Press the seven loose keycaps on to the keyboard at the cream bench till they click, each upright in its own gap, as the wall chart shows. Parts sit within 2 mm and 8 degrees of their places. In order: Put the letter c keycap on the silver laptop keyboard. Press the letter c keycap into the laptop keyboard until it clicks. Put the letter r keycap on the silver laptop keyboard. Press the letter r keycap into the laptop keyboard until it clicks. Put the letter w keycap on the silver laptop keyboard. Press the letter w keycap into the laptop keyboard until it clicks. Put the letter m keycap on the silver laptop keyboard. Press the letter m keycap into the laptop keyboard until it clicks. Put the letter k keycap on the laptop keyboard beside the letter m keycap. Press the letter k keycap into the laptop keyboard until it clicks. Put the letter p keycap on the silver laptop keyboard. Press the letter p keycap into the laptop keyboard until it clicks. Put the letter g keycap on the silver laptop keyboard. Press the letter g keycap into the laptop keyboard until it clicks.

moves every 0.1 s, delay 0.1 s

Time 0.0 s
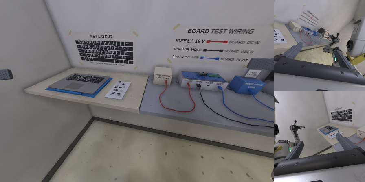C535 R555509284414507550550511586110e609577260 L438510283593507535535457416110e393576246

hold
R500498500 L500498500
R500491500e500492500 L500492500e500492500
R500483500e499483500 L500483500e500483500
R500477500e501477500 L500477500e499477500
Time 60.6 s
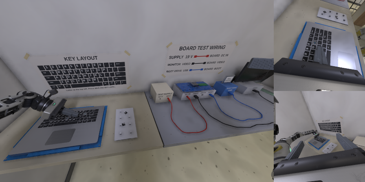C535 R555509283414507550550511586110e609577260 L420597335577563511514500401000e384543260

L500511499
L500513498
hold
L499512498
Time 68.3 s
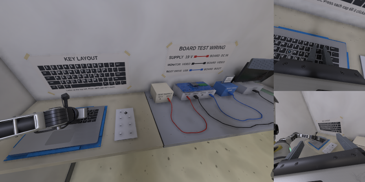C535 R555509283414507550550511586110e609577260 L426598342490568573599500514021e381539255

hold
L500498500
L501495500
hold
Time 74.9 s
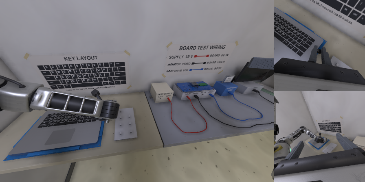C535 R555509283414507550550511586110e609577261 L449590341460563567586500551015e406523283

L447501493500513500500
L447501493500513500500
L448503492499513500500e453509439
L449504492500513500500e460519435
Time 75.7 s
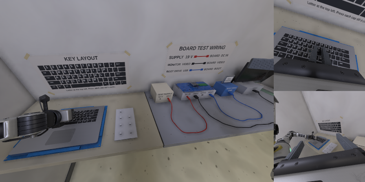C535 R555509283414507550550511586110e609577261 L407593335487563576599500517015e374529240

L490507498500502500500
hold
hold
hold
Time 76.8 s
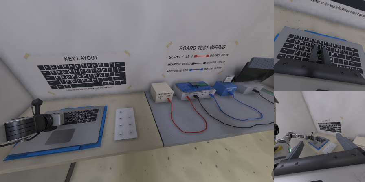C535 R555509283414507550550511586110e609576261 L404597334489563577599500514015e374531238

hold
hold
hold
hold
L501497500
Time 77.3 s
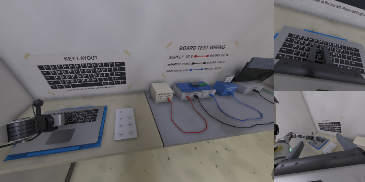C535 R555509283414507550550511586110e609577261 L404597335489563577599500514021e374531238

L501495500
L500496500
hold
hold
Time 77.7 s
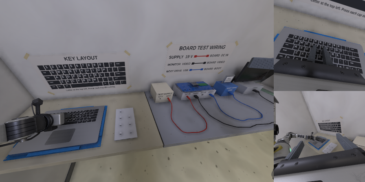C535 R555509283414507550550511586110e609576261 L404596335489563577599500514021e374530238

L500500500500500500479
hold
hold
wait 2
L500504499
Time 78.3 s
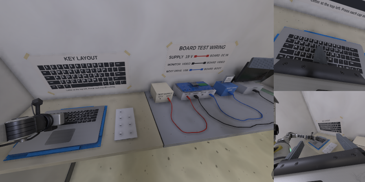C535 R555509283414507550550511586110e609577261 L404596334489563577599500514000e374531238

L500508499
L500510499
L500512498e501509500
L500513497499500500500
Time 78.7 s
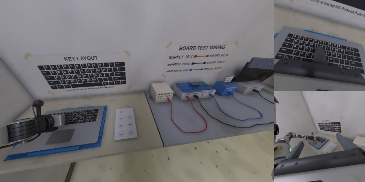C535 R555509283414507550550511586110e609577261 L404598335489562578599500514000e373533238

L499512497
hold
hold
L498502497
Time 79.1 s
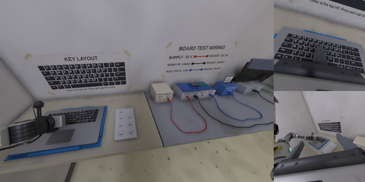C535 R555509283414507550550511586110e608577261 L404598335489561579599500514000e373533238

L499493497
L500486497
L503482494500498500540
L506481486500495500540
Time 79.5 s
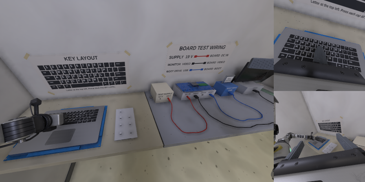C535 R555509283414507550550511586110e609577261 L404593333488563577599500515010e373532235

L509480478500493500540
L511480474501492500540
L511483474501491500540
L509488478501492500532
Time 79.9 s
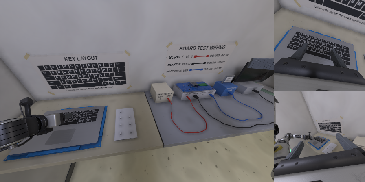C535 R555509283414507550550511586110e609577261 L409585322480562576597500526090e372531230

L506492484500495500500
L503496491500497500500
hold
hold
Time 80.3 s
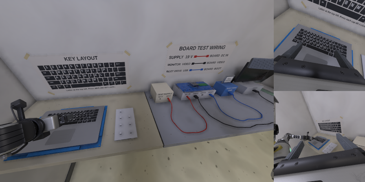C535 R555509283414507550550511586110e609577261 L410583318475561575595500532110e372531229

hold
hold
hold
hold
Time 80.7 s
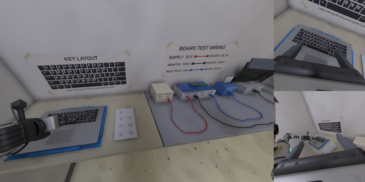C535 R555509283414507550550511586110e609577261 L410583318475562575595500531110e372531229

hold
hold
hold
hold
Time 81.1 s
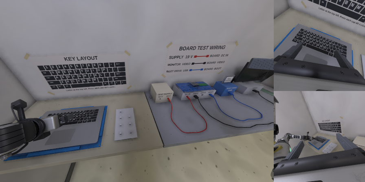C535 R555509283414507550550511586110e609577261 L410583318475562575595500531110e372531229

done
